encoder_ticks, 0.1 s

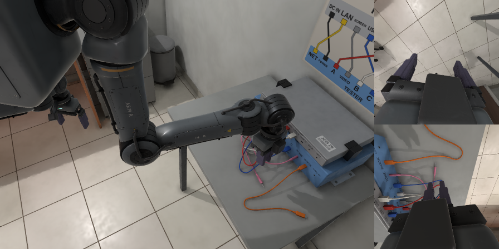R joints -8 -3 66 106 7 -98 61, 137 -602 908, -6 -7 -100, -72 69 0, 17. L joints -23 13 -37 110 37 -82 2, 220 119 820, 0 0 -100, 0 -100 0, 94. Torso joints 576. Base. Camera -342 -443 1604, 63 12 -77, 19 -98 1
1959,2015,2794,3257,2131,928,2742,17,1782,2191,1622,3296,2470,1114,2072,94,576,0,0,2048

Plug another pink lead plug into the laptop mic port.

1957,2031,2785,3229,2171,934,2808,17,1782,2191,1621,3296,2471,1114,2072,94,576,0,0,2048
